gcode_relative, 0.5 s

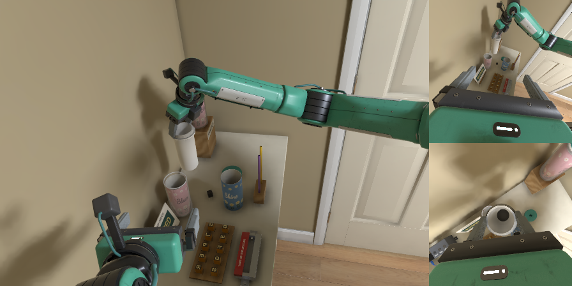R 799 -322 335, 38 -13 -92, -32 -95 0, 66. L 626 107 487, 25 -86 -45, -96 -29 3, 110. Base. Camera 385 386 926, 31 -71 -64, -94 -32 -10

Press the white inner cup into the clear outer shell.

T1 G91 G1 X-6.1 Y63.0 Z-0.3 A-0.2 B0.0 C2.0 S56.7
T2 G91 G1 X0.1 Y0.9 Z-0.1
